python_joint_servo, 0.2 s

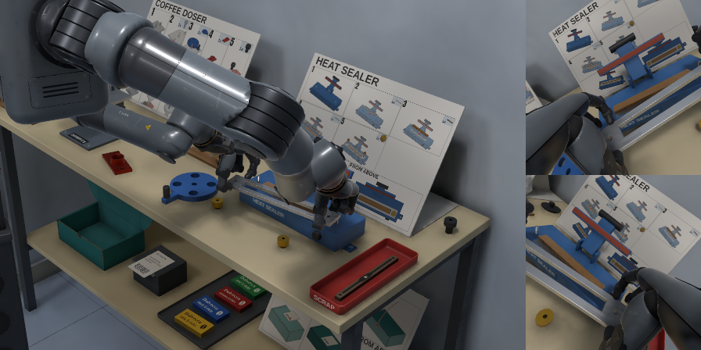R joints 54 59 -99 95 23 -16 68, 552 -152 84, -5 8 -100, 86 52 0, 24, tips 17 19 108, 26 74 109, 6 45 63, -14 42 56. L joints 3 19 -58 103 -25 -83 94, 433 47 87, 6 -9 -99, -86 -50 0, 24, tips 18 -19 108, 26 -74 109, 6 -45 63, -14 -43 56. Torso joints 796. Base. Camera -170 -1378 1001, 37 79 -50, 91 -41 2
right.servo_j([0.950, 1.035, -1.721, 1.662, 0.403, -0.283, 1.187])
right.gripper.move(0.024)
right.move_thumb(0.017, 0.019, 0.108)
right.move_index(0.026, 0.074, 0.109)
right.move_middle(0.006, 0.045, 0.063)
right.move_ring(-0.014, 0.042, 0.056)
left.servo_j([0.047, 0.324, -1.004, 1.797, -0.440, -1.457, 1.644])
left.gripper.move(0.024)
left.move_thumb(0.018, -0.019, 0.108)
left.move_index(0.026, -0.074, 0.109)
left.move_middle(0.006, -0.045, 0.063)
left.move_ring(-0.014, -0.043, 0.056)
torso.move(0.796)
base.move(0.000, 0.000, 0.000)

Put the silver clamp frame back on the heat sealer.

right.servo_j([0.937, 0.950, -1.670, 1.598, 0.411, -0.370, 1.250])
right.gripper.move(0.009)
right.move_thumb(0.018, 0.031, 0.105)
right.move_index(0.025, 0.063, 0.105)
right.move_ring(-0.013, 0.042, 0.057)
left.servo_j([0.103, 0.409, -0.935, 1.784, -0.323, -1.326, 1.543])
left.gripper.move(0.009)
left.move_thumb(0.019, -0.030, 0.105)
left.move_index(0.025, -0.063, 0.105)
left.move_middle(0.006, -0.045, 0.064)
left.move_ring(-0.013, -0.043, 0.056)
